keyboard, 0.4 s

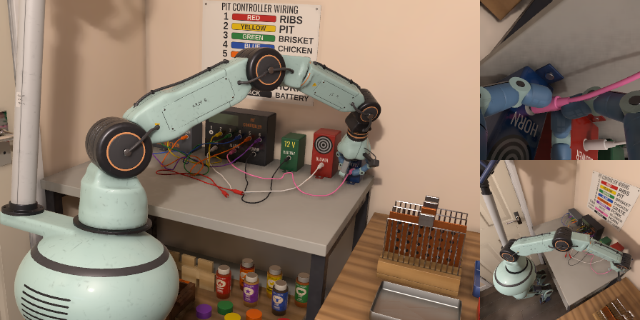R 348 494 1469, 1 91 41, -100 -1 3, 7, tips 0 -17 134, 4 8 130, -7 5 131. Base. Camera 529, 1 30 95, 100 -4 0

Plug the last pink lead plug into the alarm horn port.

> d5 f1 w7 x7
